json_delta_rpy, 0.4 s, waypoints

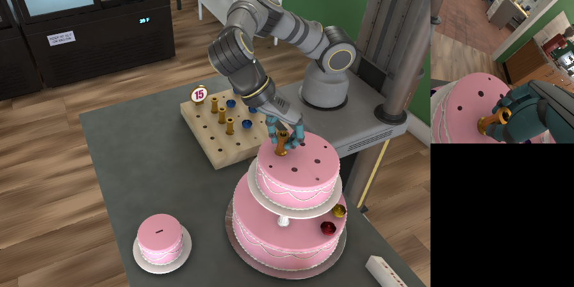R 393 263 1045, -1 1 -100, -71 70 1, 14, tips 13 25 105, 20 52 106, 4 51 105. Base. Camera 733 697 1571, -29 -65 -70, -91 42 -2

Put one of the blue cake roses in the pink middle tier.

{"arm": {"position": {"x": -0.1, "y": 0.1, "z": -0.2}, "grip": 0.29, "thumb": {"thumb_x": -0.1, "thumb_y": -3.6, "thumb_z": -0.2}, "index": {"index_x": 0.0, "index_y": 5.0, "index_z": -1.0}, "middle": {"middle_x": 1.0, "middle_y": 5.0, "middle_z": 0.0}}, "base": {"forward": 0.1, "left": 0.0, "turn_left": 0.0}}
